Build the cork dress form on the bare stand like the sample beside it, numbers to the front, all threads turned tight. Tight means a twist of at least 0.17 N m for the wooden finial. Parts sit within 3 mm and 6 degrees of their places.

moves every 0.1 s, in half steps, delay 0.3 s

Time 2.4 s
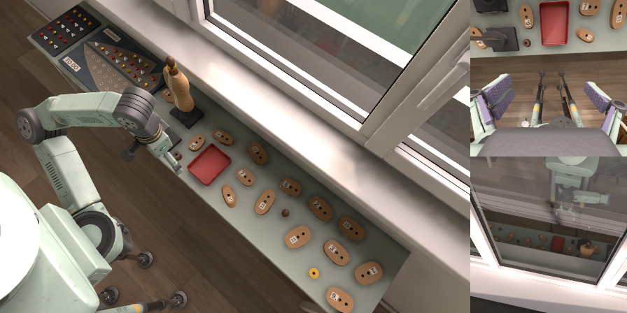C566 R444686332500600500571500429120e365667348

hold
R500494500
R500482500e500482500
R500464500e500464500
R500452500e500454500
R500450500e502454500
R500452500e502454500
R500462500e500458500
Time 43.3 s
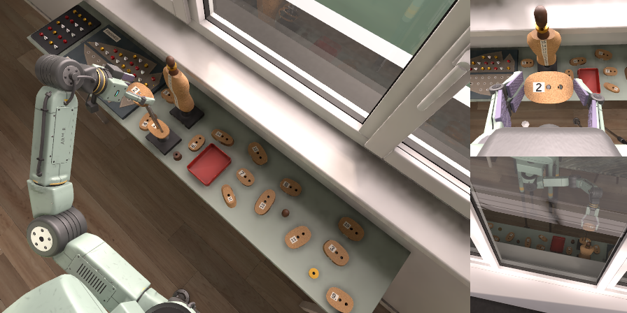C566 R424673378537584541573501432088e390672279

R502560500499500508500
R502578500e481542482
R500582500
R498584500
R500586500
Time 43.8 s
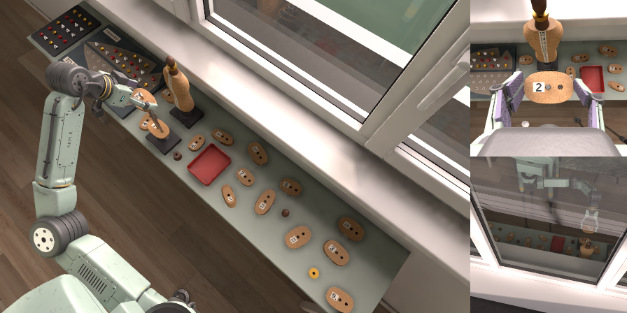C566 R424684378534585540573503432088e388678277

R502586500e489552483
R500584500e491548483
R500584500e493548483
R500582500e495546484
R498564500
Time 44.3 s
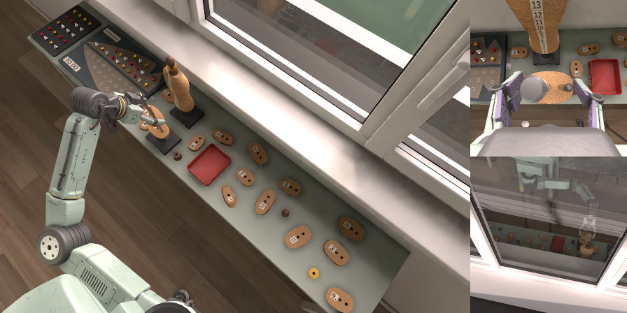C566 R424705378534585540573503432088e385690274

R500544500
R500522500
R500506500
hold
hold
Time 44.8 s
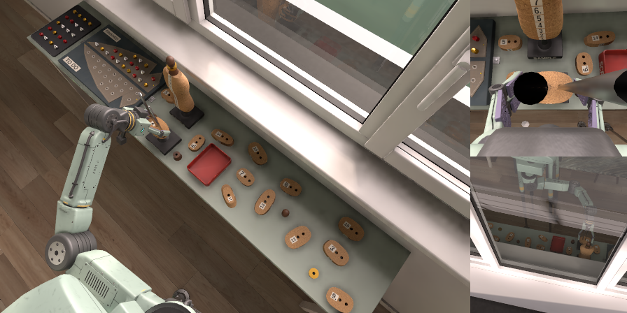C566 R424722378534585540573503432088e384701271

R500500500500500500511
hold
hold
hold
hold
hold
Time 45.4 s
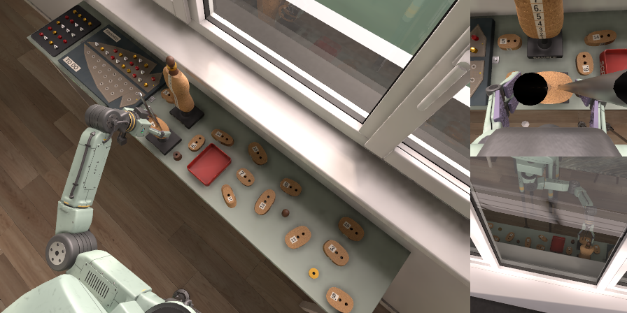C566 R424722378534585540573503432099e384701271

R491492489
R474478470
R472468448
R488466427500498500500e470492443
R526476420500494502500e474496446
R568490423498492502500e483506459
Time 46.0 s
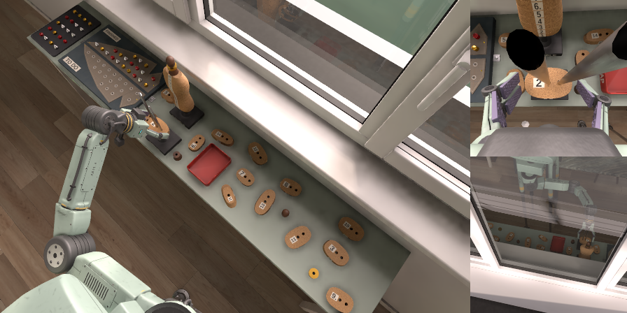C566 R422720375534585540573503432099e383701268

R598502432498492500500e494510479
R605506438498494500500e498506494
R607506440498494498500e502502504
R613508441498496498500e507496519
R613510445e510492529
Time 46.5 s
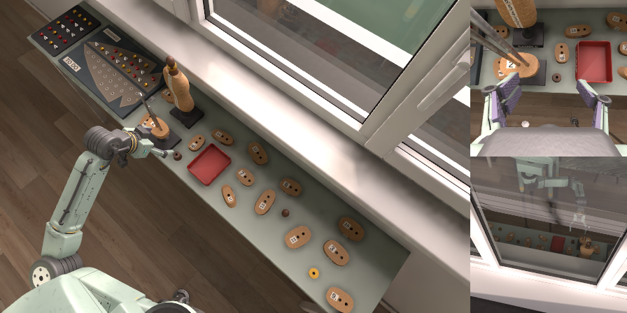C566 R435715354530585542577504437099e377702256

R611508447e513490537
R612508449500500498500e520488548
R614510451e529486561
R612510451e537484569
R612510449e548480578
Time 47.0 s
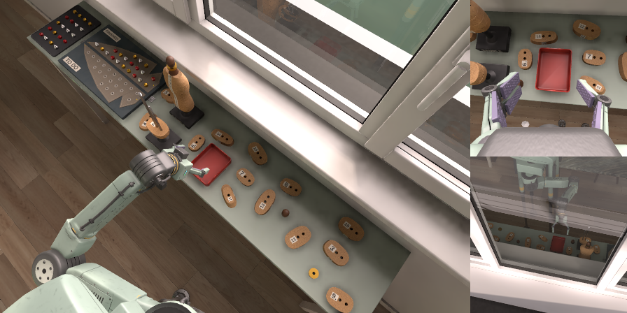C566 R462717340529586543579504439099e379700262

R609508447e554480581
R609508443498504500500e567474586
R609508441e575468586
R607508440498504500500e591470586
R605508438498504500500e604470583
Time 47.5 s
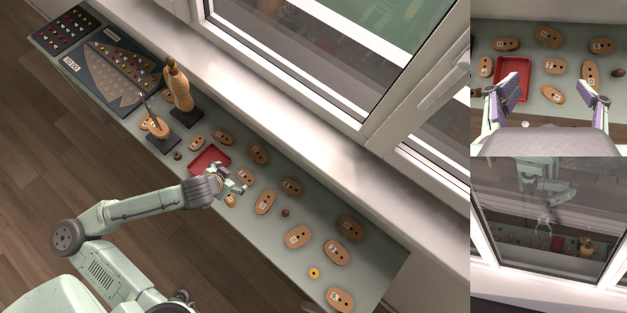C566 R492719326529585543579504439099e390695281

R606510434496504502500e618470578
R604506434496504502500e627470568
R602510432496504500500e628480556
R602512432498506500500e635484545
R598514430500508500500e634488533
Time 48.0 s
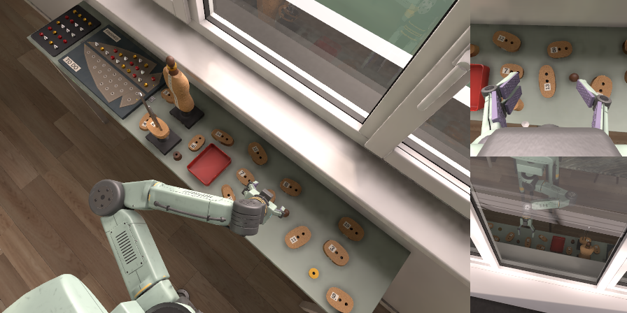C566 R521722309529587540578504437099e416686304

R596514429500508498500e629488520
R598518426500510496500e628494510
R596520425502510496500e628500500
R592524425502512496500e621504492
R578522434502512494500e595506488
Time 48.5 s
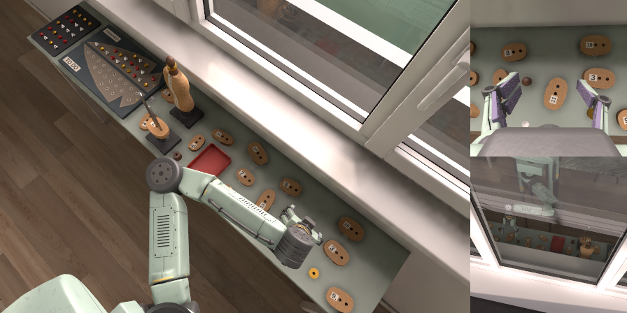C566 R551726288531587538574503432099e460681315

R558518447502510494500
R535512469
hold
hold
R500500500500502500500
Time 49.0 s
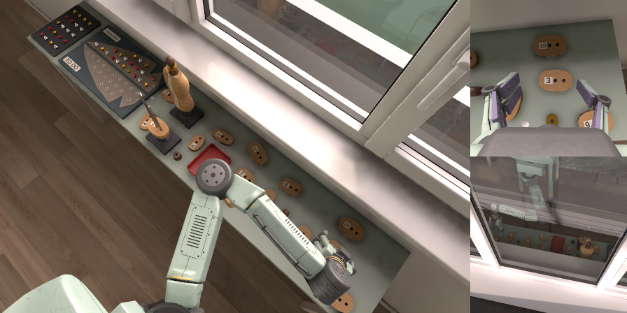C566 R570731272536586537568503427099e483681313

R500500500
hold
R502510502
R507530507
R509546509
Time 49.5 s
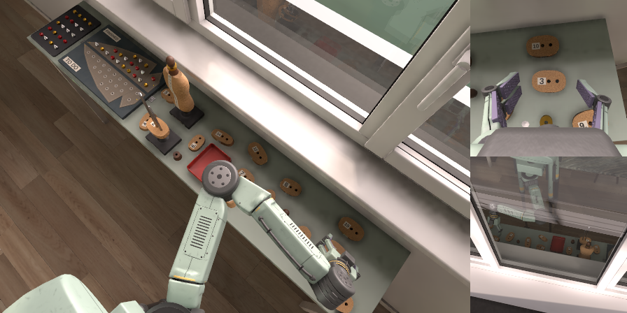C566 R572732270537585537567503426099e485682312

R509550511
R509544509e502518502
R508530505e500506502
R504518502
hold
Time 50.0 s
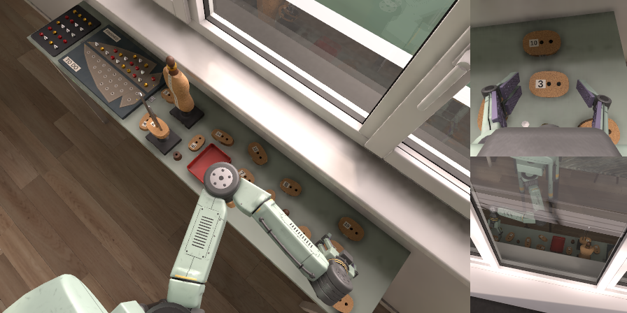C566 R574741272537585536567503426099e485688312

hold
R500500500500500500483
hold
hold
hold
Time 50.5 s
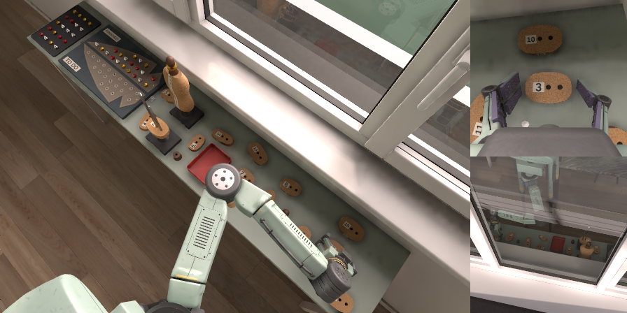C566 R575745273537585537567503426099e485688312

hold
hold
R498496500500500500494
R494472496
R489446489
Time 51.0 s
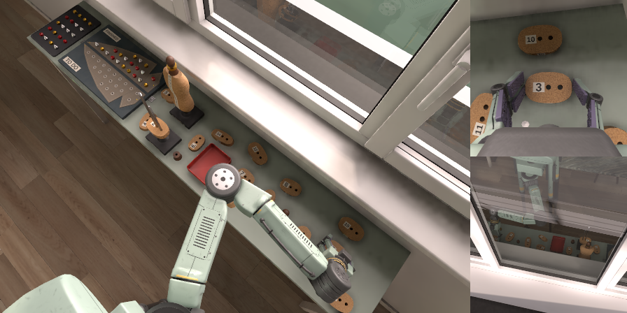C566 R575745273537585537567503426086e485688312

R487438487
R489446491e500468498
R494468496
hold
R500500500
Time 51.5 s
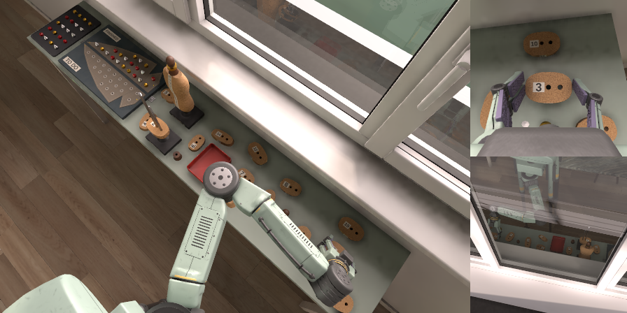C566 R572735271537585536567503426085e485684312

hold
R496498502
R476488518
R451476538
R425464556e390486517
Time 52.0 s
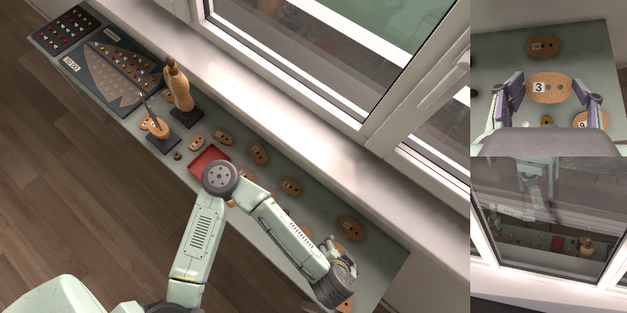C566 R571731271537585537567503426085e484682312

R412456567e371486510
R406452573500498502500e361490501
R404450575e358500491
R404450575e363500477
R404452575e368508467
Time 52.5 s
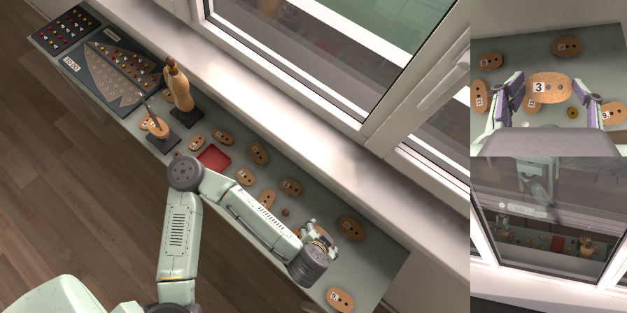C566 R555723284538585536567502425085e463680315

R406454573502498502500e381510460
R404454573e389516453
R406454571e400520450
R404450575502496500500e410518447
R404452573e420514445
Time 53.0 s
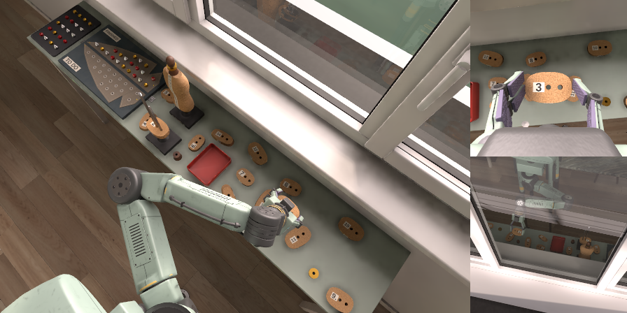C566 R529710303537585537567503426085e426681308

R406454571502496500500
R402450570502496500500
R402452568500496500500e451506456
R402450566500496500500e459498461
R402448566502496502500e465494465
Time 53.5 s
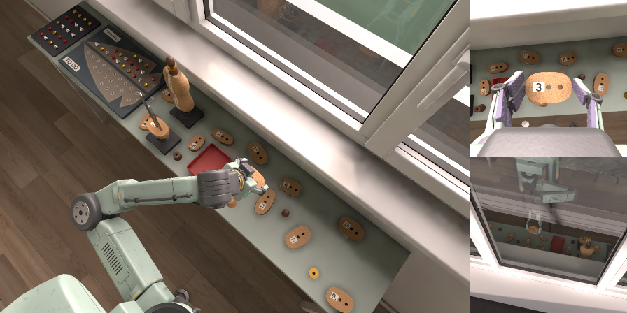C566 R500695325536585539569503428085e400688292

R405448565502496502500
R403448564
R400450566502496500500e484482479
R398452566e485478481
R400454566502496500500e493476489
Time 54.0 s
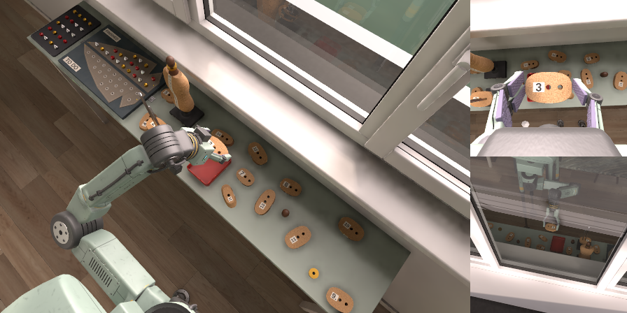C566 R477682341535585540571504429085e392687284

R402458568e498474496
R402462570502496502500e504470502
R402466572e508470505
R404474575e511470507
R406480575504498500500e517468515
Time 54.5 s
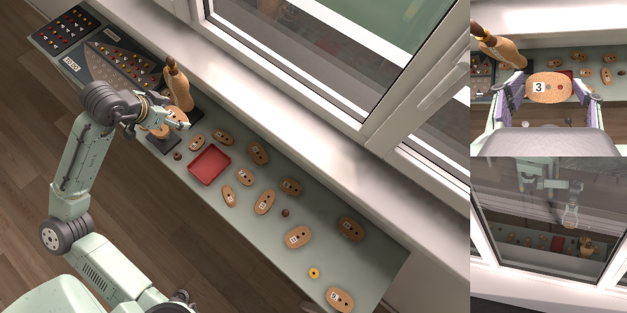C566 R449670359535584541572503431085e389681280

R429496559e513482513
R453512538e506496506
R480518518
R495516508
R502516502
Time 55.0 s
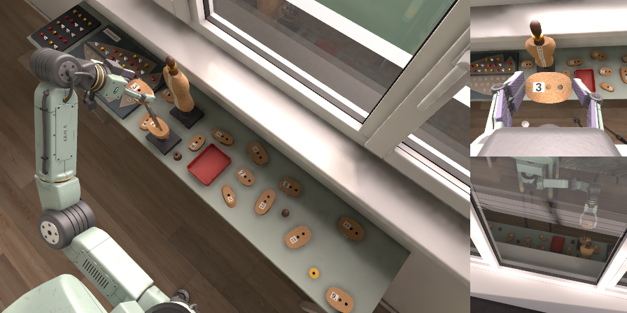C566 R426666376535584542573504431085e393674283

R502514500
R500510500
R500504500
hold
hold
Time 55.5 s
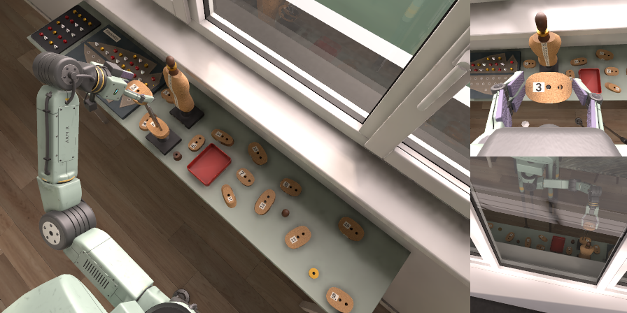C566 R424670378534584543573505432085e392676283

R500510500
R500520500
R500518500
hold
hold
hold
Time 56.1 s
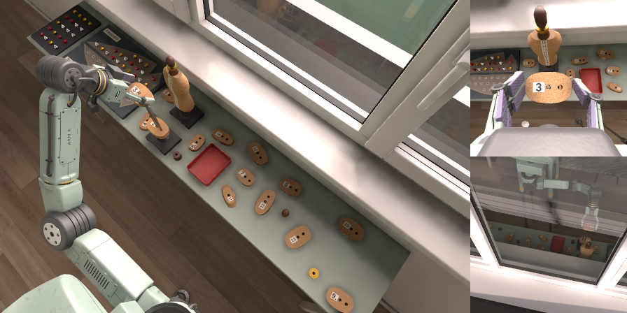C566 R424673378534584543573505432085e392678283

R500526502496500500500
R500556502492500499500
R500574502e489540489
R500578500
R500580500
R500582500
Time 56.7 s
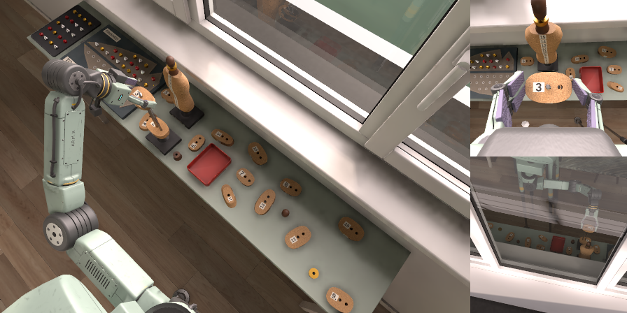C566 R424681378534585540573503432085e390685282

R500582500
R500580500e493550481
R500582500e495546484
R498578500e497546484
R500560500
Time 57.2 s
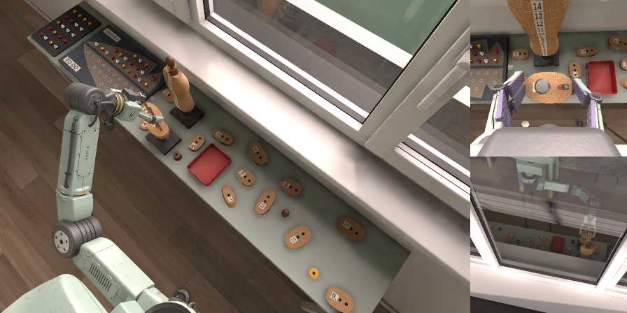C566 R424703378535585540573502432085e388700278

R500540500
R500520500
hold
hold
hold
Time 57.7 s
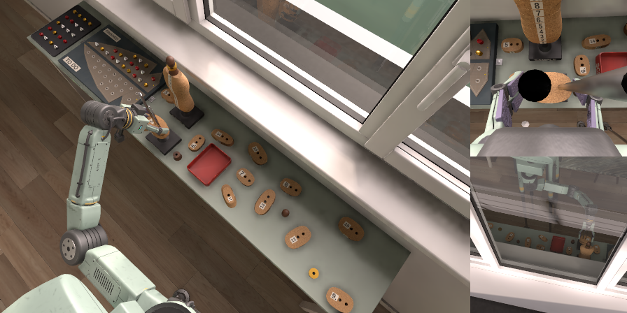C566 R424718378534585540573502432085e388708275

R500500500500500500511
hold
hold
hold
hold
hold
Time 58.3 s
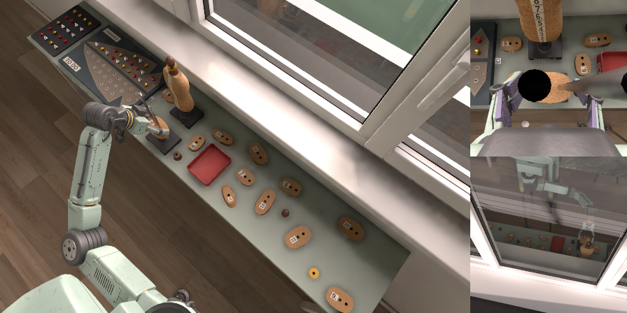C566 R424719378534585540573503432093e388709275

R491494491
R476482474
R457478462498500502500
R439486463e478490468
R431514484498494502462e484500473
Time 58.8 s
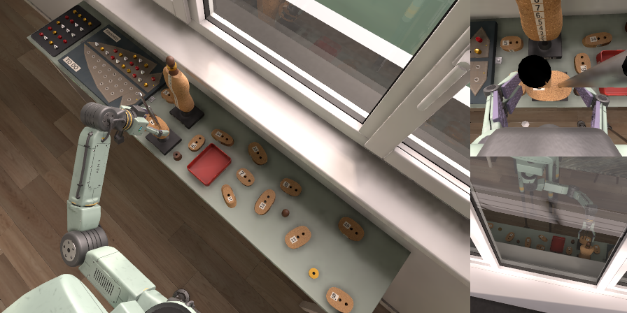C566 R422717376534585540573503432096e387709273

R436554517498486502500e497516486
R446580542500478502500e506526498
R452580552502468500500
R462566551504466500500
R478548544504474500500
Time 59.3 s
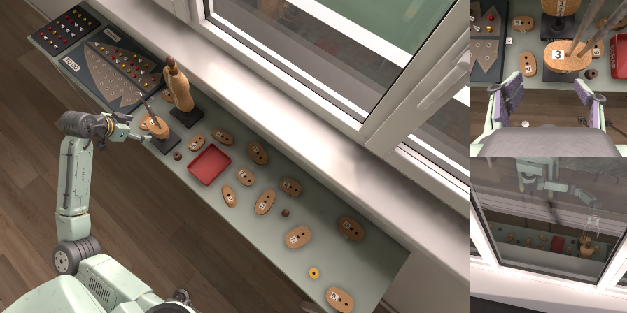C566 R407723374530586541578503437087e384709268

R492528529504486500500
R499512514
hold
hold
hold
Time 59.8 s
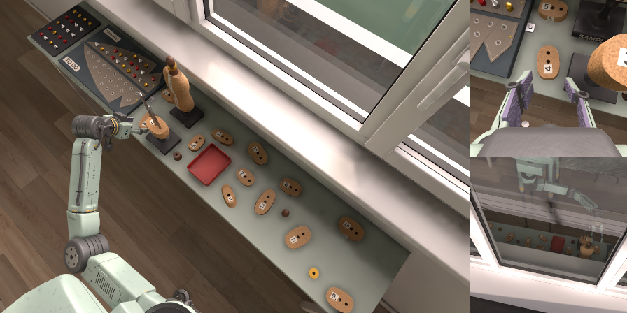C566 R400737385521585548589503455058e387715270

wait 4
R509510517
R517522535500498500500
R521528544
R519526542
R514518529
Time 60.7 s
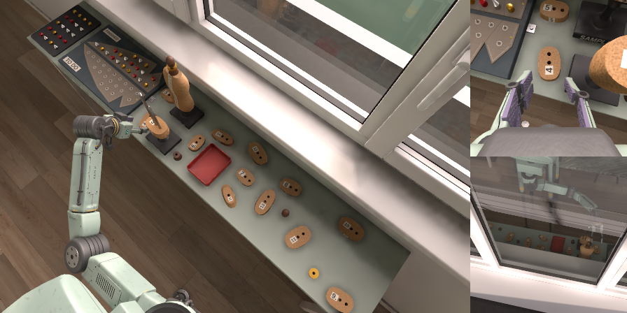C566 R401737386521585549589504455058e388716271

R510512521e507494511
R505506510
hold
hold
R500500500500500500490
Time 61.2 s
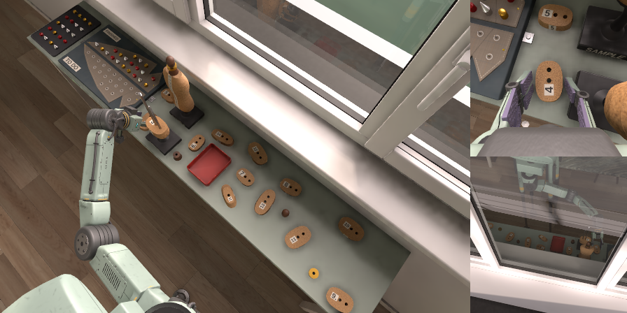C566 R405743395521585549589504455058e393715278

hold
hold
hold
hold
R500500500500500500494
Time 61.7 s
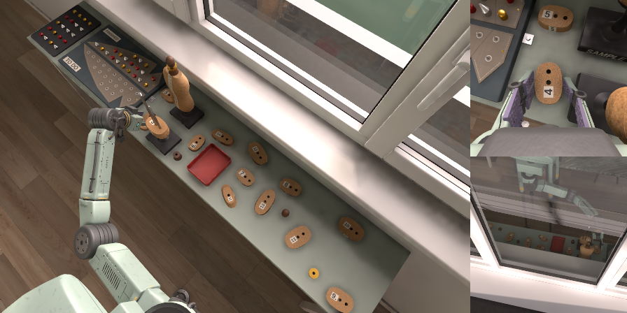C566 R406743396521585549589504456052e393715278

R493492487
R483478465
R476468450
R476468450
R483478465
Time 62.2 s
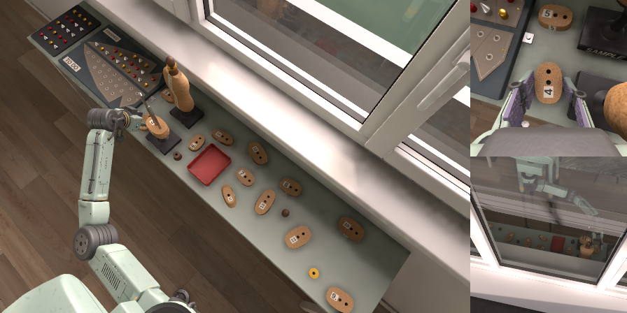C566 R404741392520585549590504456052e391715276

R491490483
hold
R500500500
hold
R491484491
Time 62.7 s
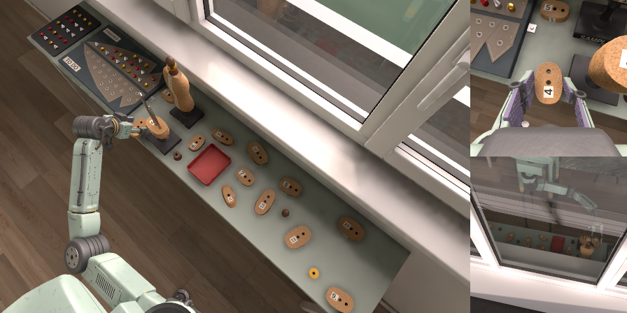C566 R400736385521585549589504456052e387716270

R476460478
R467442467e478472478
R469442467e480470480
R480460478e487480485
R491484489
hold
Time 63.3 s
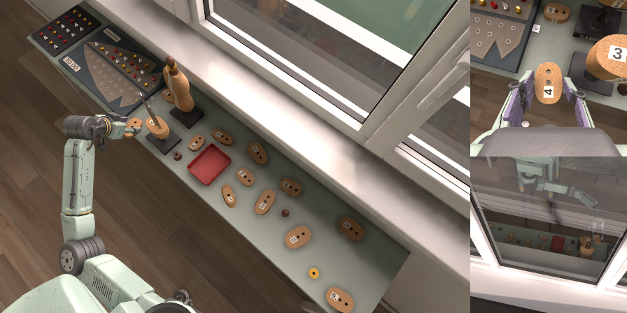C566 R395727380520585549590504456052e384711266

hold
R500500502
B500503500
B500507500
B499511500
B499516500
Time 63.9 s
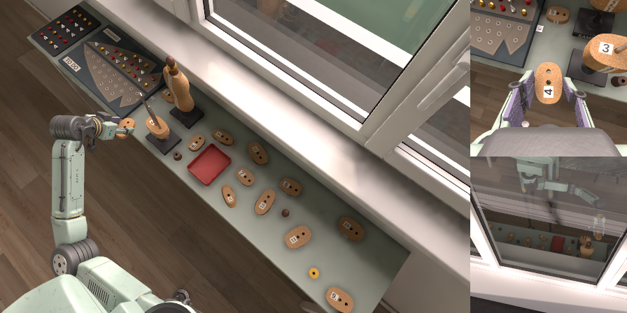C566 R393724378521585549589504455052e383710266

B499520500
B499525500
B499529500
B499532499
B498534499
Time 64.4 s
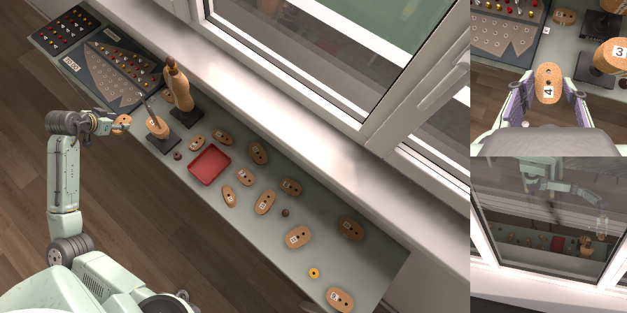C566 R388724382521585549589504455052e378710270

B498537500
B498540500
B498541500
B498543499
B498544500
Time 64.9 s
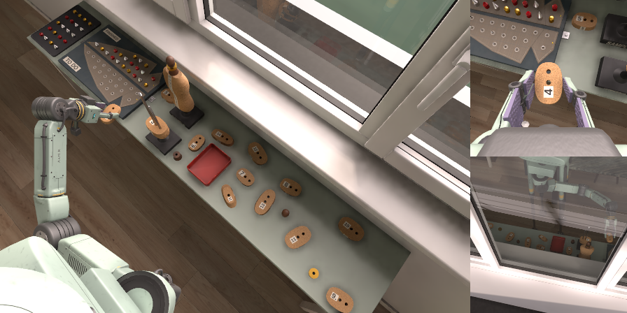C566 R375724394521585549589504455052e365710282

B498543500
B498543500
B498543499
B498541499
B499540500
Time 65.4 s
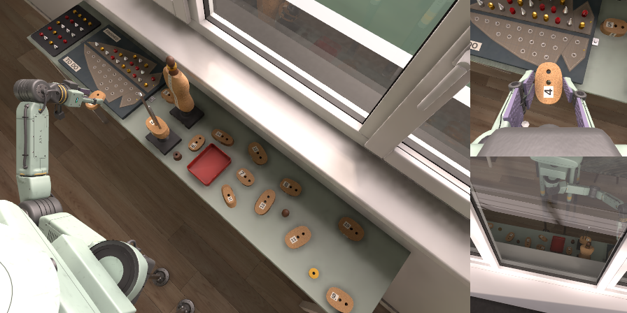C566 R358724410521585549589504455052e348710298

B499538500
B498535500
B498531500
B499528500
B499525499
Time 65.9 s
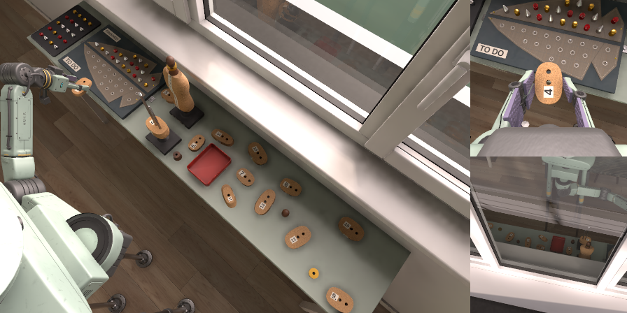C566 R341724426521585549589504455052e329710315

B499520499
B499516500
B500511500
B500506500
hold
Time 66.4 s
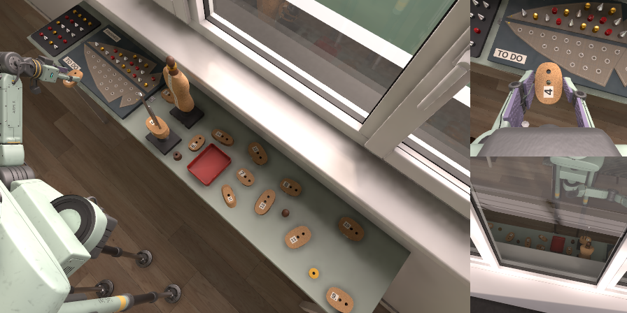C566 R332724435521585549589504455052e321710323

hold
hold
hold
R520484482502510500500
R543464463502524498500
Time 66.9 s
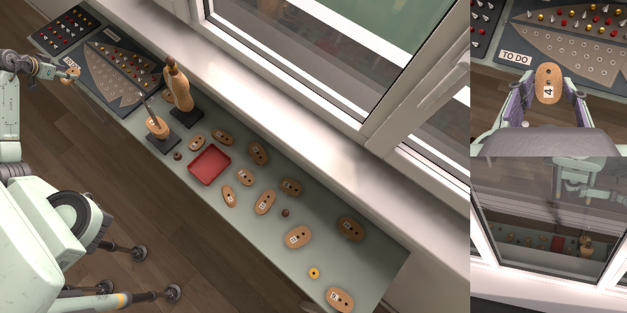C566 R329724437521585549589504455052e319710325

R565448445502534496500
R575440436504542496500e489492483
R584434428504546496500e491490487
R584434430502548496500e496484500
R586436431500550496500e499480510
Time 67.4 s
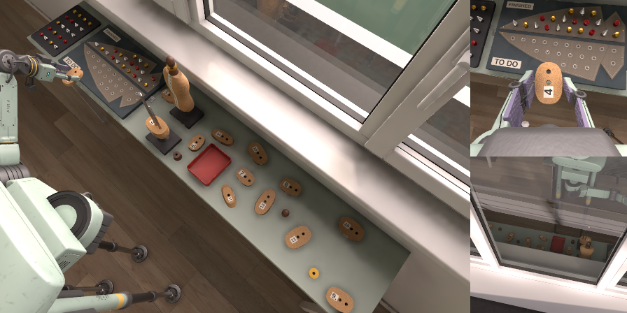C566 R337717430529584547582504443052e318710322

R590436431500552498500e495466508
R590438433500554498500e493452507
R594436431498558498500e492434505
R590440431498556500500e499428516
R590438431498558500500e503424518
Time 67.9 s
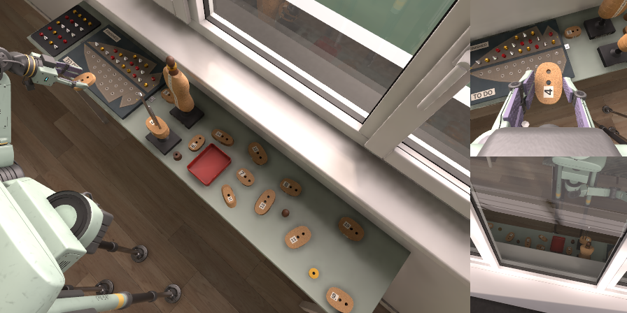C566 R362698409549582530545505411052e315702322

R590436429500558498500
R588436431500556498500e514432525
R588434429498558498500e523432536
R586436429498556500500e536448553
R592442433500554500500e545462562
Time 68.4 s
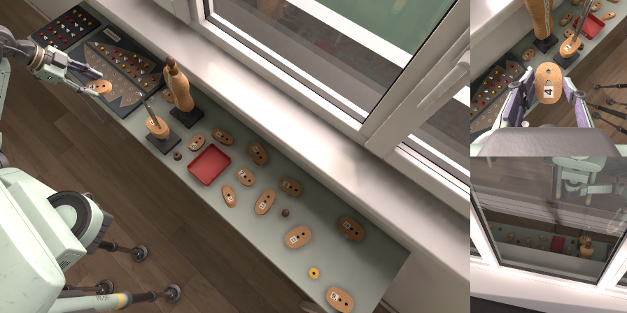C566 R386681391558581502495506400052e317684327

R597450436500550500500e551460562
R603464440500546500500e557464563
R600476448502540500500e561468561
R583490463502528500500e552478548
R560498477502518500500
